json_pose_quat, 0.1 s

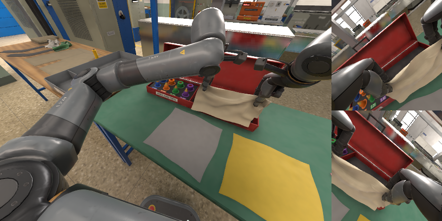R 491 -219 162, 0 0 -100, 96 -29 0, 0, tips 16 42 124, 24 56 125, 6 56 125, -14 43 57. L 544 -44 164, -1 -1 -100, -96 27 1, 0, tips 16 -36 124, 24 -51 125, 6 -51 125, -14 -43 57. Base. Head 14 46. Camera 128 20 418, 68 17 -72, 25 -97 0
{"right": {"position": [0.491, -0.219, 0.162], "rotation": [0.001, 0.802, 0.598, -0.001], "gripper": 0.000, "thumb": [0.016, 0.042, 0.124], "index": [0.024, 0.056, 0.125], "middle": [0.006, 0.056, 0.125], "ring": [-0.014, 0.043, 0.057]}, "left": {"position": [0.544, -0.044, 0.164], "rotation": [0.006, 0.603, -0.798, 0.000], "gripper": 0.000, "thumb": [0.016, -0.036, 0.124], "index": [0.024, -0.051, 0.125], "middle": [0.006, -0.051, 0.125], "ring": [-0.014, -0.043, 0.057]}, "base": [0.000, 0.000, 0.000], "head": [0.249, 0.798]}

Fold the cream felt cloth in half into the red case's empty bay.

{"right": {"position": [0.501, -0.222, 0.153], "rotation": [0.000, 0.802, 0.597, -0.001], "thumb": [0.019, 0.060, 0.118], "index": [0.023, 0.047, 0.122], "middle": [0.006, 0.047, 0.120], "ring": [-0.013, 0.042, 0.057]}, "left": {"position": [0.554, -0.047, 0.155], "rotation": [0.007, 0.602, -0.798, -0.001], "thumb": [0.018, -0.055, 0.117], "index": [0.023, -0.041, 0.121], "middle": [0.006, -0.043, 0.120], "ring": [-0.013, -0.042, 0.057]}, "base": [0.000, 0.000, 0.001]}
